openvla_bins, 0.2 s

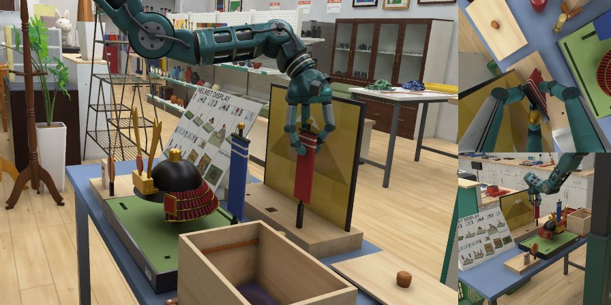R 168 -12 942, 3 99 10, -85 -3 52, 10, tips 0 -12 153, 15 9 153, -9 5 153. Base. Camera 1208, 5 -96 -26

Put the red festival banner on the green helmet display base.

128 128 128 128 128 128 2 128 133 126 123 125 125 132 126 125 128 128 128
